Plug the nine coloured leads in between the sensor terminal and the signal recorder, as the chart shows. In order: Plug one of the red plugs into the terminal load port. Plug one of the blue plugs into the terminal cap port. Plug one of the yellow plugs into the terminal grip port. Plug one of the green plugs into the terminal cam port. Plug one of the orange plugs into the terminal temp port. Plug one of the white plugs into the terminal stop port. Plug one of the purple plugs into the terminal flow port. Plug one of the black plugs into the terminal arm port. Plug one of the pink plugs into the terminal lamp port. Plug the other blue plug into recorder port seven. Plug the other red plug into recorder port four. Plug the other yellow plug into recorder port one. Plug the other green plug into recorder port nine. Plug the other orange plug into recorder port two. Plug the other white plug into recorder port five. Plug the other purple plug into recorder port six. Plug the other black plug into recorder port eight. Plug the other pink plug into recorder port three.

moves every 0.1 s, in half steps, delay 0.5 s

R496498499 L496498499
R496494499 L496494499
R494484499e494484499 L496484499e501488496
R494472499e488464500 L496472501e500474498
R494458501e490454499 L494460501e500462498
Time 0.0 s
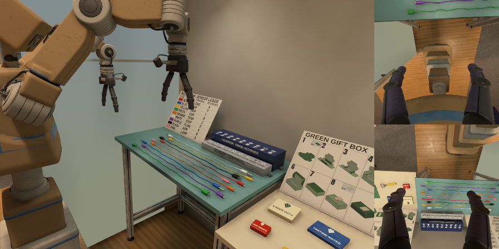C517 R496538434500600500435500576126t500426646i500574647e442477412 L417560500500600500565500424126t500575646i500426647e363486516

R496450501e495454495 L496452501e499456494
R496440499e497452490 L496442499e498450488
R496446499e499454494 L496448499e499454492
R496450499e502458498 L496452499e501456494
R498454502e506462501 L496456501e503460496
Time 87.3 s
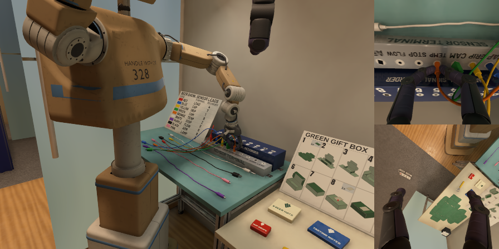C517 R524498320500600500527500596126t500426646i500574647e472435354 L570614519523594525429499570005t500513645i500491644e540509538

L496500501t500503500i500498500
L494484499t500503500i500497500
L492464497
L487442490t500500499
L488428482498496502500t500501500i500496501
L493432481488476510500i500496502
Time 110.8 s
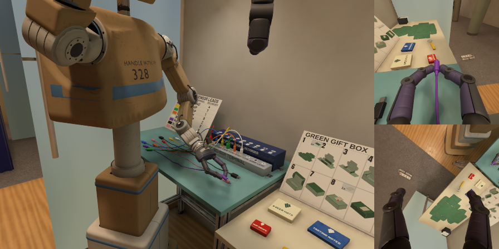C517 R524498320500600500527500596126t500426646i500574647e472435354 L544608445544542420412501452007t500512646i500489646e512546546

L540458548549552499500
L540462548549550495500
L539468550550548491500
L537476552551546485500
L539482554552542479500
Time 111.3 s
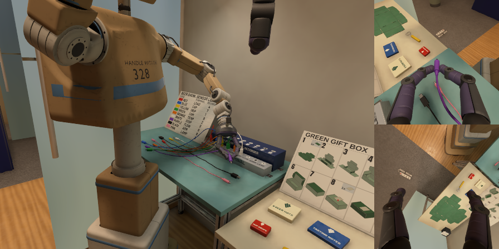C517 R524498320500600500527500596126t500426646i500574647e472435354 L552595459499570429400502504007t500512646i500489646e530516551

L542486559554540473500e530440417
L542490561553536469500
L543490563552534465500
L544496571548532462500
L549506578544530460500
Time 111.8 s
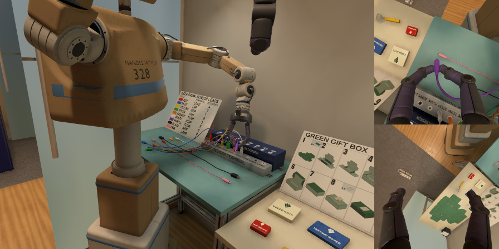C517 R524498320500600500527500596126t500426646i500574647e472435355 L564589475488596475413502549007t500512646i500489646e543499535

L550532576530520472500
L545560569514508486500e499550506
L531574551
L516570529
L505550509
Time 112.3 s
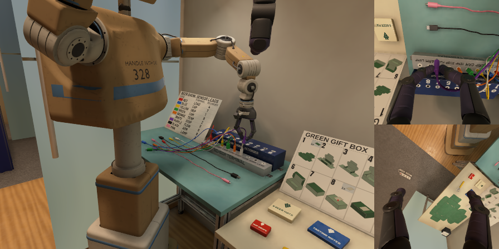C517 R524498320500600500527500596126t500426646i500574647e472435354 L576589493516598513430502572007t500512646i500489646e546491524

L498532502
L496514499t500483492i500524487
Lt500489496i500516493
L498498500t500491497i500513495
hold
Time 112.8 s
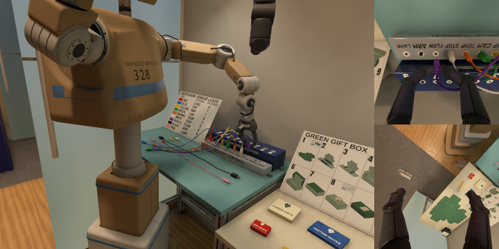C517 R524498320500600500527500596126t500426646i500574647e472435354 L583606504522596519433501574007t500512646i500489646e545502525

Lt500490496
hold
hold
L498498500502500498500t500488495i500516493
L500502498505500497500t500485493i500521490
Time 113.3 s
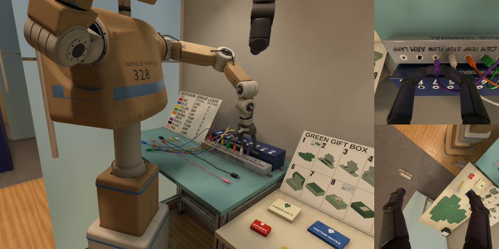C517 R524498320500600500527500596126t500426646i500574647e472435354 L583608504522596518433501574008t500513646i500489647e545504524

L501504496507500495500i500522489
L500506498507500495500t500485493
L498506500t500485493
L498506502
L498502502
L498502502
L498502500
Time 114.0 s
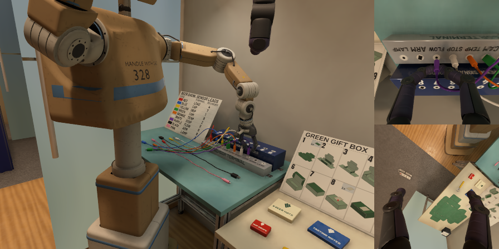C517 R524498320500600500527500596126t500426646i500574647e472435354 L584609503525594522433500574007t500512646i500489647e546506521

L498502500e499512496
L498502502e495518503
Lt500482491i500527486e498512500
L498502502t500479489i500531482
Lt500476487i500534479
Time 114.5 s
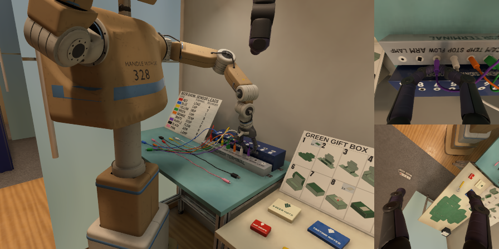C517 R524498320500600500527500596126t500426646i500574647e472435354 L584611503525594523433500574007t500512646i500489647e545507520

Lt500474485i500538475
Lt500472483i500541471
Lt500471482i500543469
hold
L496504501
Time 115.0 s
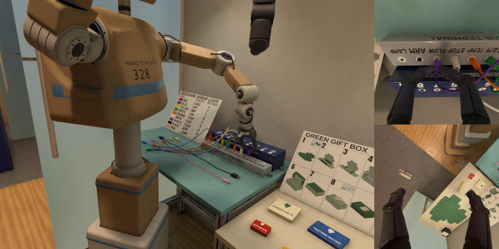C517 R524498320500600500527500596126t500426646i500574647e472435354 L584611503525594523433500574006t500512646i500489646e545508521

L494508501
L494510501
L494510501
hold
L495510503
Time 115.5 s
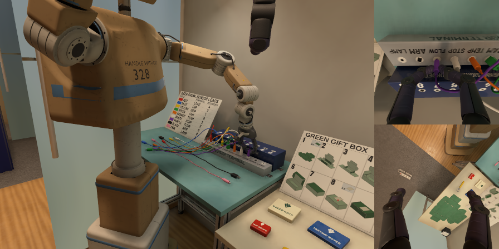C517 R524498320500600500527500596126t500426646i500574647e472435354 L584611503525594523433500574006t500511645i500489646e545509521

hold
hold
L495508503
L495508503
L495508503
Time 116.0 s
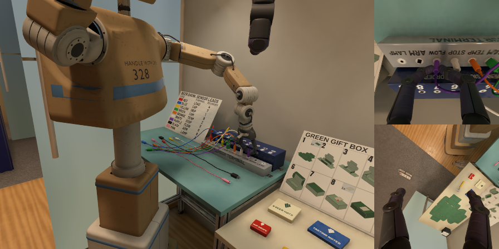C517 R524498320500600500527500596126t500426646i500574647e472435354 L584612503526594523433500574005t500511645i500489646e545509521

hold
hold
Lt500485493i500525488
L496504501t500499500i500501500
L496502501t500502500i500498500
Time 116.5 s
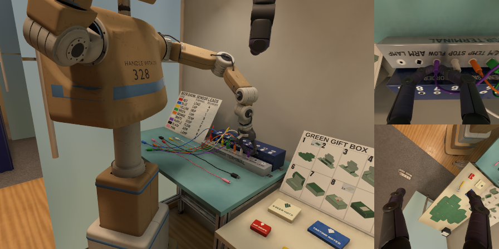C517 R524498320500600500527500596126t500426646i500574647e472435354 L584613503526594523433500574005t500511645i500489646e545510521

L496498501t500504500i500496500
L494484501t500506500i500495500
L490464497t500506500i500495499
L483440490500498502500t500503501i500497500
L478424487495494505500
L476426486484478516500
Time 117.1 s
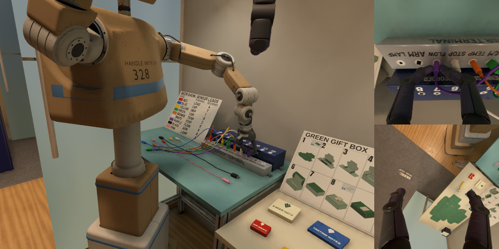C517 R524498320500600500527500596126t500426646i500574647e472435354 L583613503525594523433500574013t500514645i500485647e545510521

L471438488472462526500
L466456487463452531500
L460474486457450530500e484496554
Re502502498 L455490488454450526500e474508567
L455500488452452521500
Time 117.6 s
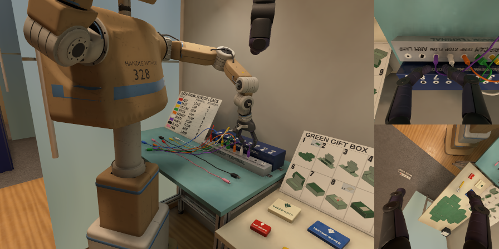C517 R524498320500600500527500596126t500426646i500574647e472435354 L579599500520596519428501570021t500519646i500481647e545501526

L455506488451450517500
L457510488450450513500
L459514488449452507500
L459518488445450502500
L459524488446450498500
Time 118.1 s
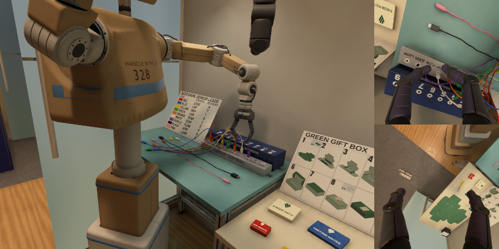C517 R524498320500600500527500596126t500426646i500574647e472434355 L569593495495599484405500532021t500519646i500481647e539501543

L461528490449450493500
L465532491449450487500
L469536491450450483500
L471546492451448477500
L473554494453448473500e461614464
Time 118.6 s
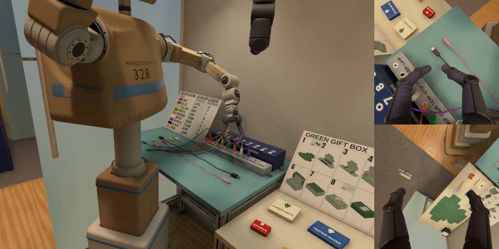C517 R524498320500600500527500596126t500426646i500574647e472435354 L559598491507581441401499487021t500519646i500481647e520510565

L474554496464454473500
L475550494471464476500
L477548495484478486500
L479542495493490493500
L486526496
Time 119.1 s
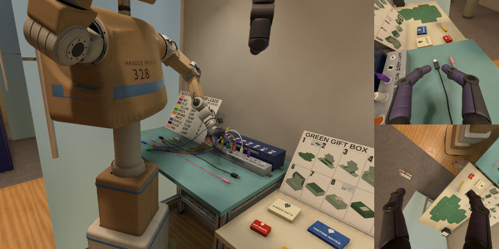C517 R524498320500600500527500596126t500426646i500574647e472435354 L553609488548546425416498445021t500519646i500481647e507528566

hold
L498500500502498500500
hold
hold
L505502491t500503500i500498500
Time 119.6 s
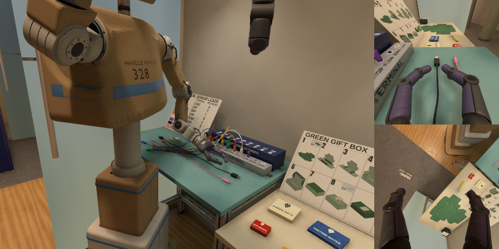C517 R524498320500600500527500596126t500426646i500574647e472435354 L548620486565529429427499432021t500519646i500481647e497548555

L517508480500498498500
L526512471
L529512466500498498500
L527516466
L524520471
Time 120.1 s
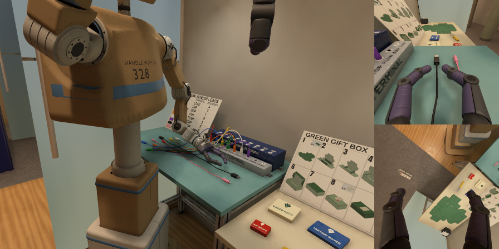C517 R524498320500600500527500596126t500426646i500574647e472435354 L550621485565530430427499432023t500520646i500480647e497549554

L517522482
L507522491
L501516496
L498508498502498500500
L498504500
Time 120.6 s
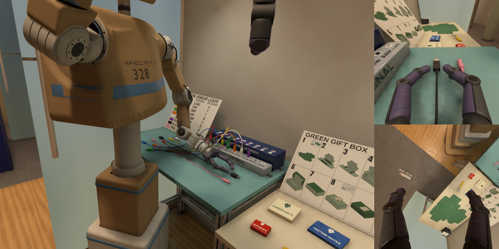C517 R524498320500600500527500596126t500426646i500574647e472435354 L557625478566529431428500431026t500521646i500479647e498554545

hold
hold
Lt500495500i500505500
hold
Li500506500
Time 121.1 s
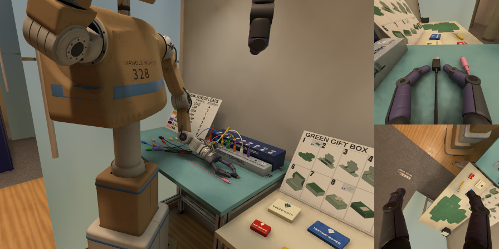C517 R524498320500600500527500596126t500426646i500574647e472435354 L558628476567529431428500430025t500521646i500479647e497557540

Lt500494500i500506500
L500504502i500506500
Lt500494499i500506499
L500502502t500493497i500509496
L498490502t500481491i500526486
L497474504t500470484i500539475e519480525
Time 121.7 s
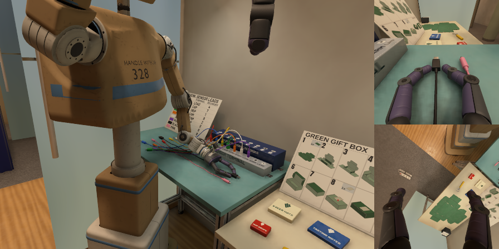C517 R524498320500600500527500596126t500426646i500574647e472435354 L558628476567529431428500430019t500519646i500483647e497557540

L499454504502508500500t500470484i500539474
L503444505504516503500t500476488i500533481
L507446505511534508500t500474486i500537477
L511452506517550510500t500471484i500540473
L513456508520558513500t500470483i500542471
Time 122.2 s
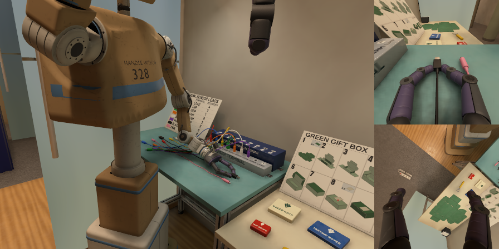C517 R524498320500600500527500596126t500426646i500574647e472435354 L558626476567530432428500430012t500515646i500487646e499555543

L513458508525562512500
L513460508527562510500
L515460508527564506500e574424474
L517460509528564504500e580430453
L515464506528562500500
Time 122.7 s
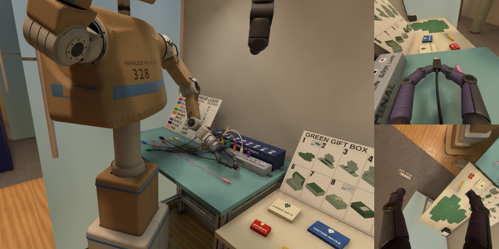C517 R524498320500600500527500596126t500426646i500574647e472435354 L560615477544540420412501453011t500515646i500487646e514536556

L516464504531564498500
L514466504529562494500
L516464502528564490500
L514466502526562488500e545462395
L512464500524564485500e536470390
